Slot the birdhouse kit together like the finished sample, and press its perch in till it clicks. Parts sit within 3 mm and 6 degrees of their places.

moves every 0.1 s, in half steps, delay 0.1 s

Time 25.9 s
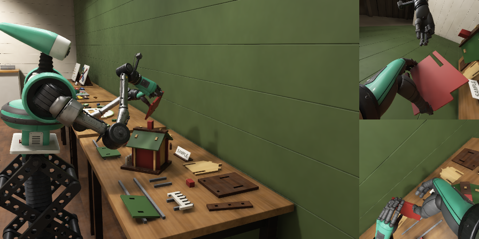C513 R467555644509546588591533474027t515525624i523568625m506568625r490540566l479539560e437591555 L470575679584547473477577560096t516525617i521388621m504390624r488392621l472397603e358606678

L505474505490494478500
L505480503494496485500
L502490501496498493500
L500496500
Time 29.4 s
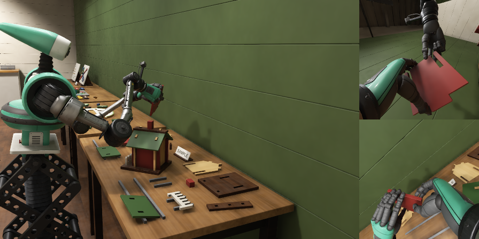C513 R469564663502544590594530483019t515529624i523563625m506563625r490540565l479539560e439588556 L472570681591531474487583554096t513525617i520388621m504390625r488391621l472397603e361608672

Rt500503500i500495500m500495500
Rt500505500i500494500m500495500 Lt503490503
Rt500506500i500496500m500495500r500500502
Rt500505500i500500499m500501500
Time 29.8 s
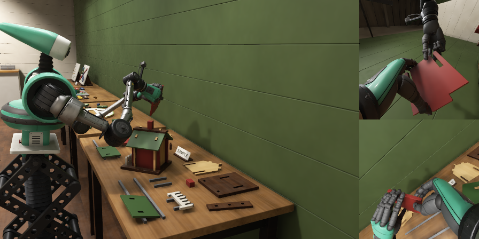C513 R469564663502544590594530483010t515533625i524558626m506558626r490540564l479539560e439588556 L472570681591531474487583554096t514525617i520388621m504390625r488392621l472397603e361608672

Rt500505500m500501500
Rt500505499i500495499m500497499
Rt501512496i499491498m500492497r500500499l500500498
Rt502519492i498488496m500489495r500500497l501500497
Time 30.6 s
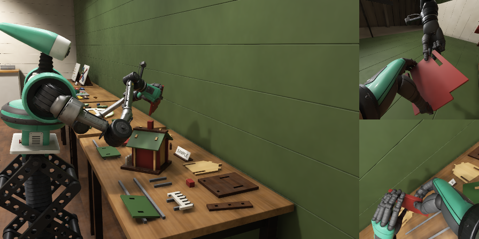C513 R469564663502544590594530483004t515536624i523556626m506555625r490541560l479540556e439588556 L472570681591531474487583554096t517525617i520388621m504390625r488392621l472397603e361608672

Rr500501497l500500498
hold
Rl500501498 Lt497491503i500514504m500509501
Rr499501499l500501498 Lt498497501i500505502m500503501r500501500
Lt501500500i500499500m500499500r500499500
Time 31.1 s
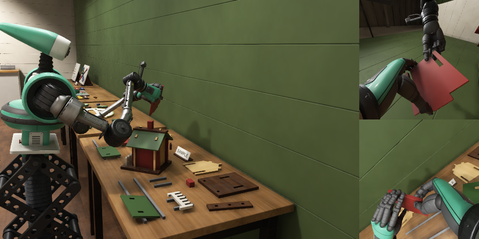C513 R469564663502544590594530483004t515536624i523556626m506556625r490541557l479540553e439588556 L471570681591531474487583554096t515525617i521388621m504391625r488392621l472397603e361609672

Lt501502499i500499499m500499499r500499499l500498499
Rr500501499l500501499 Lt500502498i500499499m500499498r500498499l500497498
Lt501503498i500499498m500498498r500498498l500497498
Lt501503497i500494496m500493496r500493496l501496497
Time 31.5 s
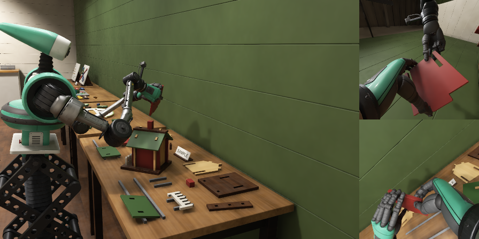C513 R469564663502544590594531483004t515536624i523555626m506556625r490542556l478541552e439588556 L471570681591531474487583554096t514528615i521386620m504389624r487390620l472396602e361609672

Lt499507493i500490492m500488491r500490493l499485488
Lt500506492i500490493m500489491r500487490
Rt503518494m499493497 Lt501504493i500494495m500492493r500491494
Rt502515495i499491497m499495498 Lr500494496
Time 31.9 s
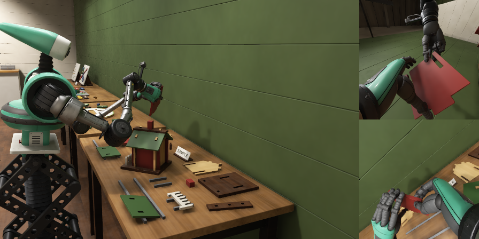C513 R469565663502544590594531483005t515536624i523555626m506556625r490543556l478542551e439588557 L471569680591531473487583554096t513535608i521377613m504378616r487380613l472385595e361609672

L500500500t501499501l499496496
Lt501499502
hold
L496498501
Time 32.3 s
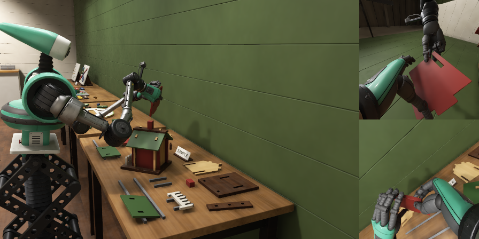C513 R469565663502544590594531483005t515535624i524555626m506556625r490543556l478542551e439588557 L471570680591531473487584554096t515535607i521375611m504374612r487374609l471380589e361609672

L481492505
L461486510
L443482519500498502500t500499501
R501496498 L432480526499496504500t500498503
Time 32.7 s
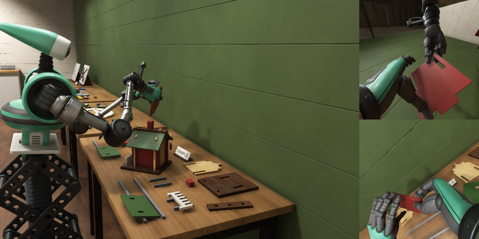C513 R469565663502544590594531483005t515535624i524555626m506556625r490543556l478542551e439588557 L468568681591531474487584553096t515534608i521375611m504374612r487374609l470379588e358609673

R511486485500504500500 L444488533494488510500e447508520
R523478467497508503500 L464496536490480517500t500498502
R540482446495514503500 L478500535487474520500m500501500
R554490430493518504500t504516495i497491496m500494498 L485502531487472520500
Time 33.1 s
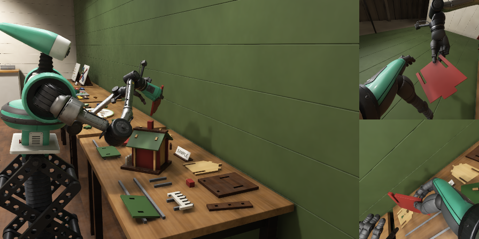C513 R471562660504545589593531480005t514535624i524555626m506556625r490543556l478542551e440587556 L456566689591537481476584548096t515532611i521375611m504374612r487374609l470379588e347611677

R562498420491520506500t504518494i497490496m500493497e513488462 L489502528487472522500
R561504418489522507500t504520492i497489495m500492496e512488458 L491502527487474522500
R562508420491522504500t504521492i498488495e510492458 L492504527487474520500
R562512422491520504500e506496461 L494506526487472520500
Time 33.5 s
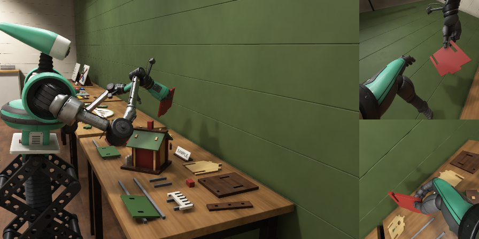C513 R484562644515551585588533465005t515535625i523555626m506556625r490543556l478542551e442584548 L453567696586550494454582533096t515531611i521375611m504375612r487374609l470379588e340610680

R562516420491520506500e505496462 L496504526487472522500
R562514420491520506500e505492462 L496502526487474522500
R562518420491520504500 L496504526487474522500
R562518422491520504500 L498504525487472520500
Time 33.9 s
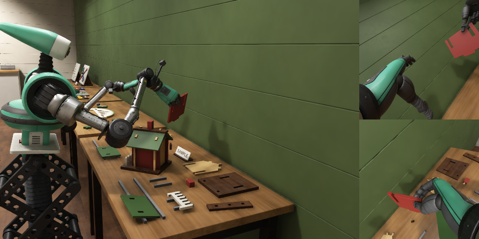C513 R498566626525557578580533450004t515535624i525555626m507556625r490543556l478542551e443583539 L452569702577564505436576514096t515531611i521375611m504375612r487374609l470379588e338609683

R562522422491520504500 L499506527487472520500
R561522422491520504500 L499504527487472522500
R561524422491520504500e503490470 L498504525487474522500
R561524422491520504500e503488472 L500504523489476519500
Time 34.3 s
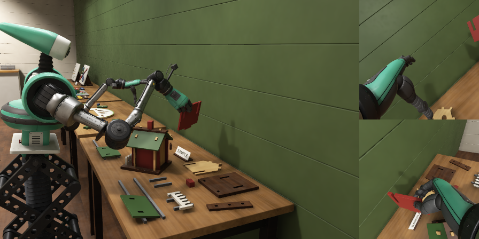C513 R512571609534564569570532436004t515535624i525555626m507556625r490543556l478542551e443583533 L451570708564576513425565492096t515531611i521375611m504375612r487374609l470379588e343607684

R561528422491518504500e500490477 L501504518491480515500
R561528424493518504500e499490480 L499502513494486510500
R559532425493518504500e500492484 L498500507497492505500
R557534425493518504500e502492485
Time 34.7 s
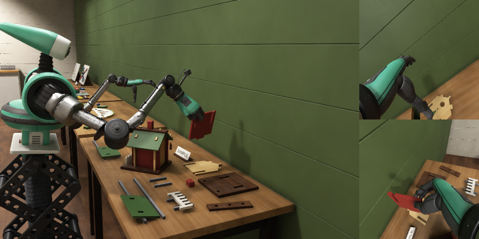C513 R526577592540569560559530425004t515536624i525555626m507556625r490543556l478542551e444580527 L451572712553583516420555476096t515531611i521375611m504375612r487374609l470379588e348604686

R558538427493516504500
R558540427493516504500t505520493i496487495m499492497
R556546430495514503500
R553552433494512501500
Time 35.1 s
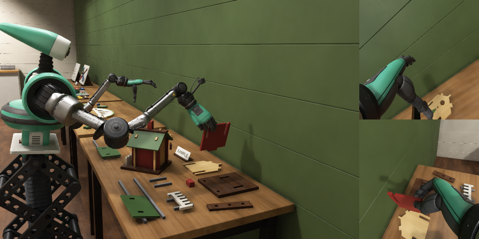C513 R540586576544574551549528417004t515535624i524555626m507556625r490543556l478542551e444579525 L450572713552584516420555474096t515531611i521375611m504375612r487374609l470379588e348604686

R547560440496510501500
R539564451498506500500t504521492m500493497
R523556469
R511542487
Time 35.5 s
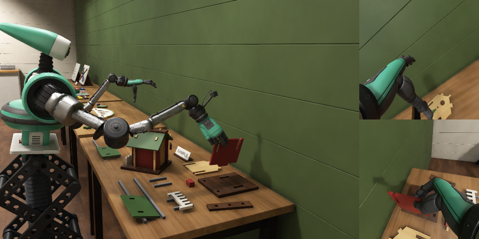C513 R550599563546576546543526413005t515535625i523555626m506555625r490543556l478542551e444579525 L450572713552584516420555474096t515531611i521375611m504375612r487374609l470379588e348604686

R503522497
hold
hold
R498498500
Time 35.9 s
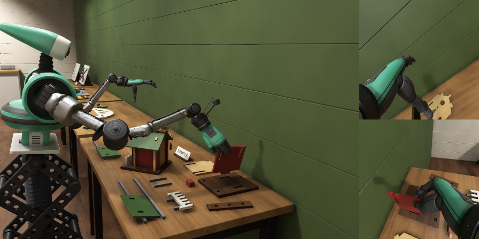C513 R552605561546576545543526413005t515535625i523555626m507555625r490543556l478542551e443581525 L450572713552584516420555474096t515531611i521375611m504375612r487374609l470379588e348604686

hold
hold
hold
R496506499503502497500
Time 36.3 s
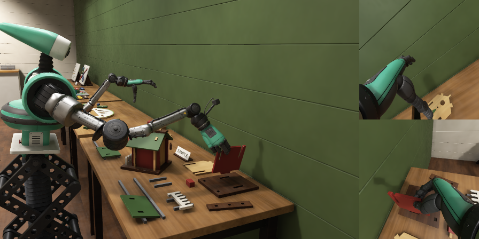C513 R552605561546576545543526413005t515535625i523555626m507555625r490543556l478542551e443581525 L450572713552584516420555475096t515531611i521375611m504375612r487374609l470379588e348604686

R492514500507504494500
R492518500e490510484
R496518501504502499500
R498510500
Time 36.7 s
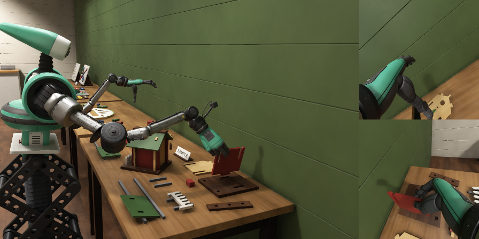C513 R551608561549573547542527413005t515535625i523555626m507555625r490543556l478542551e442583523 L450572713552584516420555475096t515531611i521375611m504375612r487374609l470379588e348604686

R498504500502500500500
hold
hold
hold
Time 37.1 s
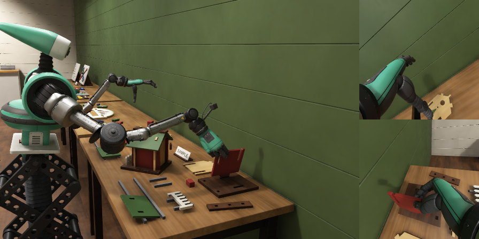C513 R551609561549573547541528413005t515535625i523555626m507555625r490543556l478542551e441583522 L450572713552584516420555474096t515531611i521375611m504375612r487374609l470379588e348604686

hold
hold
R500500500
R502502500
R502504500
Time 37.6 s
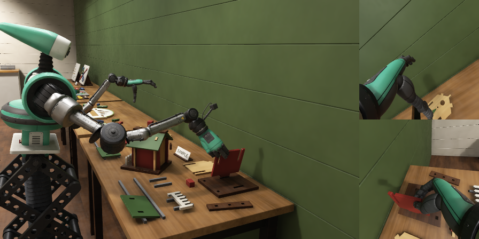C513 R551609561549573547541528413005t515535625i523555626m507555625r490543556l478542551e441583522 L450572713552584516420555475096t515531611i521375611m504375612r487374609l470379588e348604686

R500506500
R500504498
R501502496
R502500493
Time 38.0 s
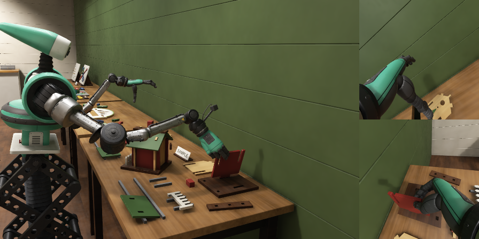C513 R551610561549573547541528413005t515535625i523555626m507555625r490543556l478542551e441583523 L450572713552584516420555475096t515531611i521375611m504375612r487374609l470379588e348604686

R502500493
R503498495
R503498495
R501500496
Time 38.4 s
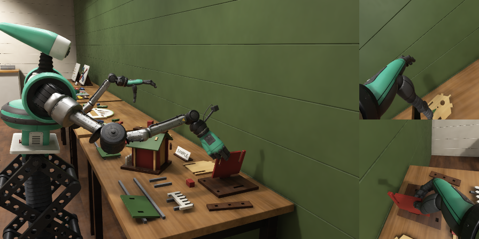C513 R552611560549573547541528413004t515535625i523555626m507555625r490543556l478542551e441583522 L450572713552584516420555475096t515531611i521375611m504375612r487374609l470379588e348604686

R498502500500500498500
R493500512490500494500t505520493i497487494
R488498524479500491500
R484498533474500488500
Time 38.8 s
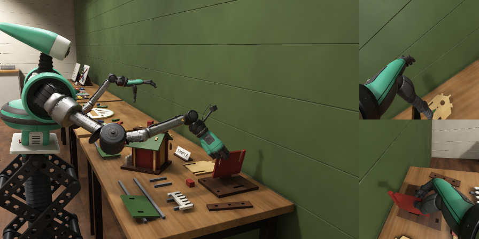C513 R551610561552574544542523412004t516535625i523555626m507555625r490543556l478542551e441584522 L450572713552584516420555475096t515531611i521375611m504375612r487374609l470379588e348604686

R484500535476500488500
R487504530481500490500
R489506521486500493500
R495506512491500498500t502520493m499494497
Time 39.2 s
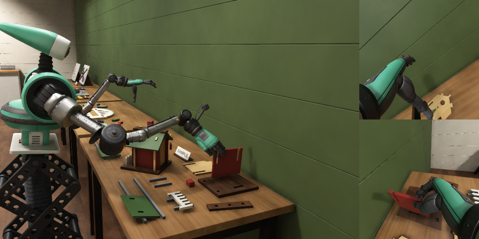C513 R548610567558575532543505410004t517535625i523555625m507555625r490543556l478542551e440586525 L450572713552584516420555474096t515531611i521375611m504375612r487374609l470379588e348604686

R499506504
hold
R500506500500500500500
hold
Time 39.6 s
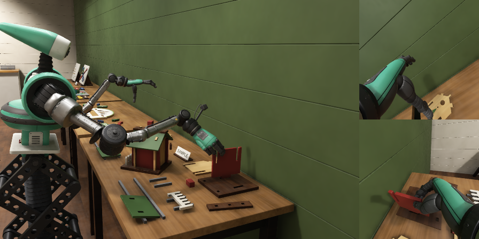C513 R548610568559575530543503410004t516535625i523554625m507555625r490543556l478542551e441586526 L450572713552584516420555474096t515531611i521375611m504375612r487374609l470379588e348604686

hold
hold
R499496502498494500500
R497488503499490502500
R502488493507494504500
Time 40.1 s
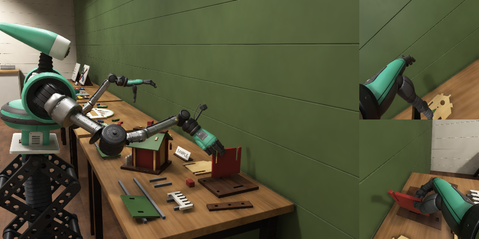C513 R547610568558575531545502411005t516535625i523554625m507555625r490543556l478542551e440586525 L450572713552584516420555474096t515531611i521375611m504375612r487374609l470379588e348604686

R508492482517498508500
R510500475523498510500
R512502474526498512500
R510502477521500509500i499488495m499494498
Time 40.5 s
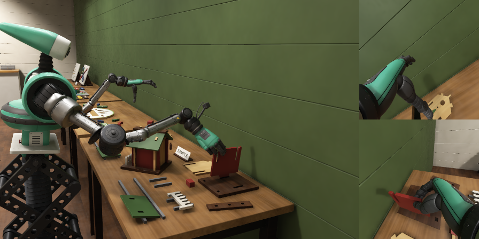C513 R549608565553575540547514413005t515535625i523554625m507555625r490543556l478542551e440585522 L450572713552584516420555475096t515531611i521375611m504375612r487374609l470379588e348604686

R508500482516500506500e503490489
hold
R501496496502500501500
Rt502520493i497490496
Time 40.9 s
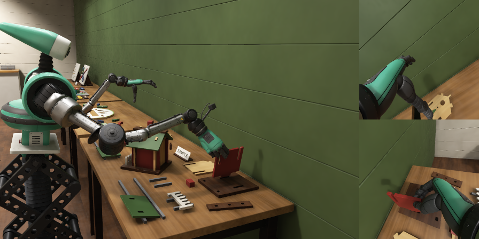C513 R550609562549572549546526415005t515535625i525554625m506556626r490543556l478542551e440584520 L450572713552584516420555475096t515531611i521375611m504375612r487374609l470379588e348604686

hold
hold
hold
hold
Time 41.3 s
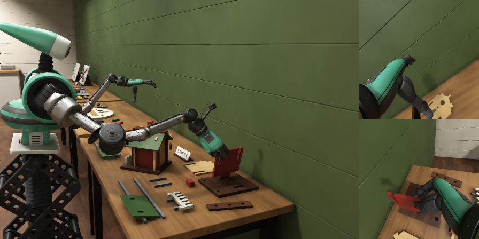C513 R550609562548573549546527415005t515535625i524554625m506556626r490543556l478542551e441583521 L450572713552584516420555474096t515531611i521375611m504375612r487374609l470379588e348604686

R500500500503506503500
R500502498504510507500
R498504499504512509500
R498504499504510507500
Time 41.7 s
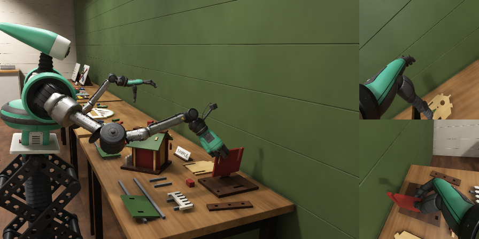C513 R550609562548573549542529414005t515535625i524554625m506556626r490543556l478542551e441583522 L450572713552584516420555475096t515531611i521375611m504375612r487374609l470379588e348604686

R500502500501506504500
R500502500
R500504498
R501504496t504520493i497489495m499493496
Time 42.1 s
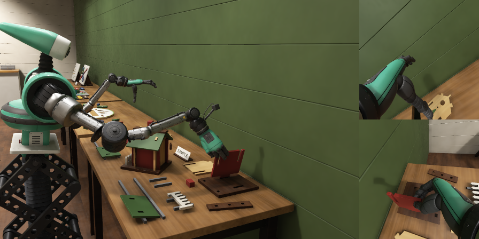C513 R550610561548574547537531413005t515535625i524554625m506556626r490543556l478542551e442582524 L450572713552584516420555475096t515531611i521375611m504375612r487374609l470379588e348604686

R502500493
R502498493
R502498493
R502500493
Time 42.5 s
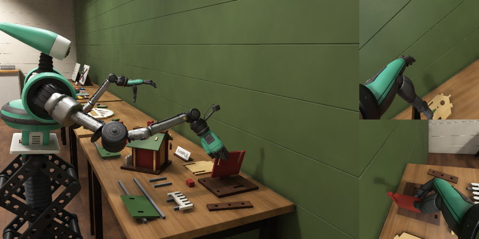C513 R551611560548574547537531413005t515535625i524554625m506556625r490543556l478542551e442582524 L450572713552584516420555475096t515531611i521375611m504375612r487374609l470379588e348604686

R501502496
R498502500
R493500512490500494500
R488496526479500489500
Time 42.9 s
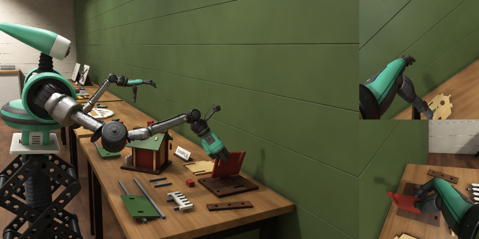C513 R551611560548574547537532413005t516535625i524554625m506556625r490543556l478542551e442582524 L450572713552584516420555475096t515531611i521375611m504375612r487374609l470379588e348604686

R484496533474500488500
R484496533476500488500
R486498526481500490500
R489500519486500493500
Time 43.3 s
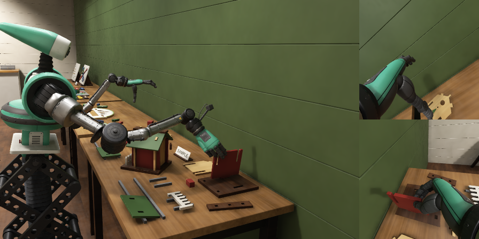C513 R548611565554577534539513409005t516535625i524554625m506556625r490543556l478542551e441584526 L450572713552584516420555474096t515531611i521375611m504375612r487374609l470379588e348604686

R495498512
hold
R500498500t502519493i497488495m500493497
hold
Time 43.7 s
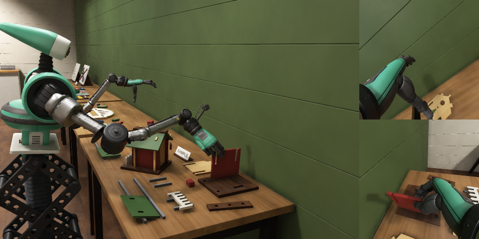C513 R547611568556577530539506408005t516535625i524554625m506556625r490543556l478542551e441585527 L450572713552584516420555475096t515531611i521375611m504375612r487374609l470379588e348604686

hold
hold
hold
R500506498
R500514498
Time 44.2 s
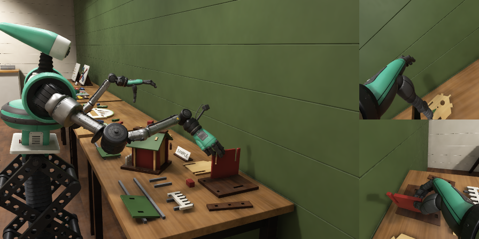C513 R547611568556577530539507408005t515535625i525554625m506556626r490543556l478542551e441585527 L450572713552584516420555475096t515531611i521375611m504375612r487374609l470379588e348604686

hold
R498502500
hold
hold
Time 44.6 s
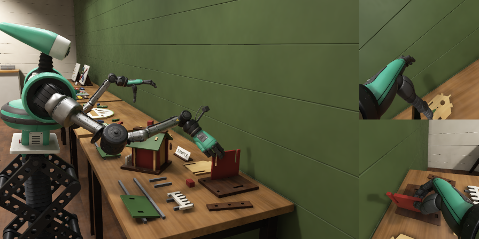C513 R547613568556577530539507408005t515535625i525554625m506556626r490543556l478542551e441586527 L450572713552584516420555474096t515531611i521375611m504375612r487374609l470379588e348604686

hold
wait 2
R500502500t501510498i498494498m500496499 L487516497499498504500t500499501i500501501r500502501l501501501
Rt501500500i500500501m500499500 L469534493496496509500t500494504i500504503m500501501
Rt500499500i500501500m500501500 L452550492493492514500t500499501i500502501m501500500
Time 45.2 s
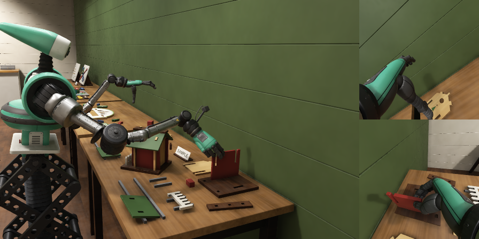C513 R547613568556577530539507408005t515535625i525554625m506556626r490543556l478542551e441586527 L448574712550585516419553473096t515531612i521375612m504375612r487375610l471380589e347605686

Rt500499499i500502499m500502499 L444562492490488519500t500493504i500505502m500502501
Rt499499499i500502499m500503499 L439570489490488523500t500502499i500499500m500501501
R500496500t499498500i500503500m500503500 L437572489490488523500
R500482500t499492500i500509500m500508500r500499504l501498502 L435572490490486523500
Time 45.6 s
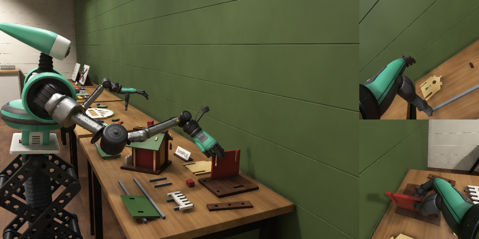C513 R547613568556577530539507408010t515533624i525557625m506559625r490543556l478542551e441586527 L435588710537592514415539463096t515527614i521378613m504377614r487376610l471380589e337609683

R498464500t500492500i499511500m500509500l501498503 L435572490488486524500
R491448506t500495500r500498507l501498506 L437574489488488524500
R481440513498498499500e508484492 L440576491490488523500
R458440529495492495500r500501503l500499503e501492481 L440578493491488521500
